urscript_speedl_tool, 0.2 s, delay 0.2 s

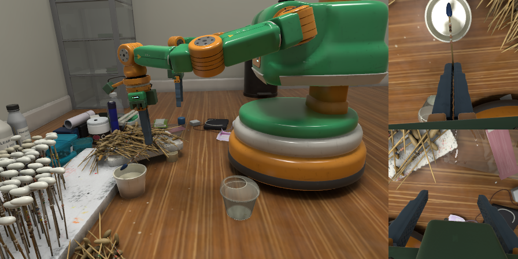R -69 248 1062, 0 100 1, 6 -1 100, 80. L -135 261 672, 9 100 -1, 6 0 100, 2. Camera 428, -1 33 94, 100 4 0

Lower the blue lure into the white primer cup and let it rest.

speedl(in_tool([0.000, 0.000, 0.000, 0.00, 0.00, 0.00]), a=5) # right
rq_move(0) # right
speedl(in_tool([0.008, 0.002, 0.081, 0.00, -0.03, 0.00]), a=5) # left
rq_move(255) # left
